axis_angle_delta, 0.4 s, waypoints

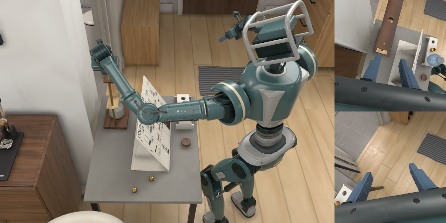R 533 -250 328, 64 5 -77, 9 -100 0, 76. L 520 495 448, 38 -29 -88, -56 -83 3, 38. Base. Camera -552 974 1450, 54 -41 -74, -59 -81 2

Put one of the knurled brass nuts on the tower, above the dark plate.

right position: 0.0 0.0 0.0
left position: -7.3 3.6 2.7; rotation: 0.41 0.79 0.45 14.6
base: 0.0 0.0 0.0
